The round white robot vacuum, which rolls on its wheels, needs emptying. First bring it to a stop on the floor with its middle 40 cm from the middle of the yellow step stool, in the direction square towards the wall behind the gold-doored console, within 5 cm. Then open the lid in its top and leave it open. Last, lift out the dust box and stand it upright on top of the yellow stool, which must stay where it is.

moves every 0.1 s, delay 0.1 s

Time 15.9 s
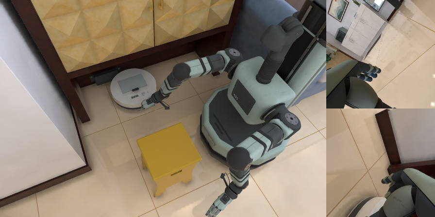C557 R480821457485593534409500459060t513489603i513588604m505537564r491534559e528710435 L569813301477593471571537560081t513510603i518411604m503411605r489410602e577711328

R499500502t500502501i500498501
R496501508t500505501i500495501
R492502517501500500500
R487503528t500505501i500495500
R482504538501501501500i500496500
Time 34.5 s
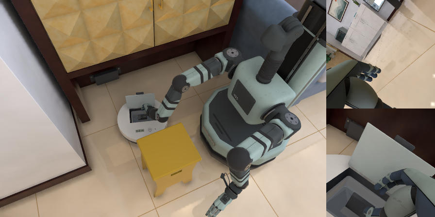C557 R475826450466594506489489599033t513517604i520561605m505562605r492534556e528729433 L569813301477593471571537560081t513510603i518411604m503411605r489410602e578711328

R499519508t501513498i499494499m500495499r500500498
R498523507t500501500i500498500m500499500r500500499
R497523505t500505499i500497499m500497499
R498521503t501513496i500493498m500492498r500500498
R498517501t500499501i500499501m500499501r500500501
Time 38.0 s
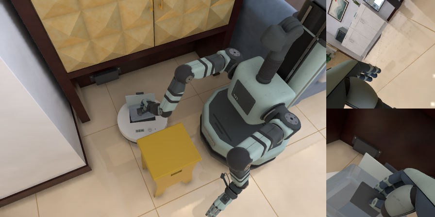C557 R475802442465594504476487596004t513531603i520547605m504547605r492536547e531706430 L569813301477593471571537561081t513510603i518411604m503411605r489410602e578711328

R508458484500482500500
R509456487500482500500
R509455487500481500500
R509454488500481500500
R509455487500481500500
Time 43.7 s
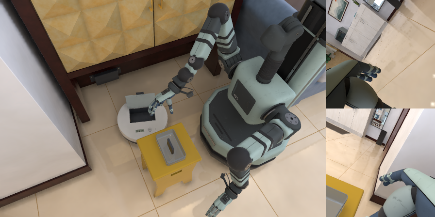C557 R503727389492588453404481481081t513490603i520588605m505589605r492534556e564654468 L569813301477593471571537560081t513510603i518411604m503411605r489410602e578711328

hold
hold
hold
hold
hold
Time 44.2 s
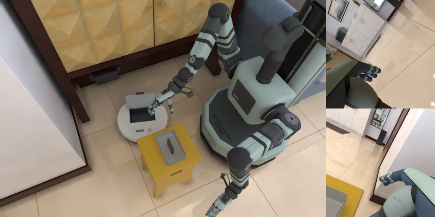C557 R503728389492588453404481481081t513490603i520588605m505589605r492534555e564654467 L569813301477593471571537561081t513510603i518411604m503411605r489410602e578711328

hold
hold
hold
hold
hold
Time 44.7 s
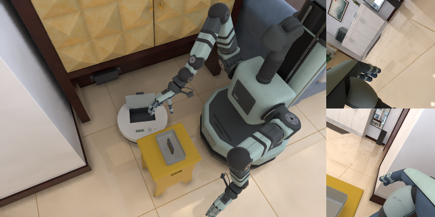C557 R503728389492588453404481481081t513490603i520588605m505589605r492534555e564654467 L569813301477593471571537561081t513510603i518411604m503411605r489410602e578711328

done
